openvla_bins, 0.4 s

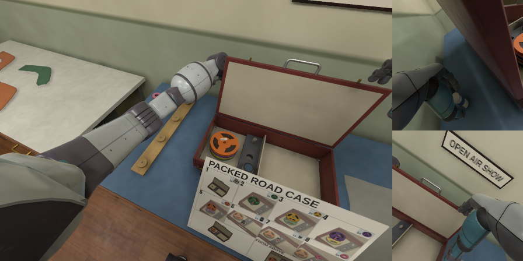R 461 -92 374, 0 62 79, 39 -72 57, 119, tips 21 -14 152, 30 130 154, 6 130 155. L 205 -136 861, 0 62 78, -96 -22 17, 48, tips 22 -24 153, 30 -92 154, 6 -92 155. Base. Head 23 52. Camera 653, 0 -62 -79

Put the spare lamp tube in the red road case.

128 128 128 128 128 128 255 128 128 128 128 128 128 128 128 128 128 128 128 128 128 128 73 128 121 128 128 135 128 128 135 128 128 128 128 128 128
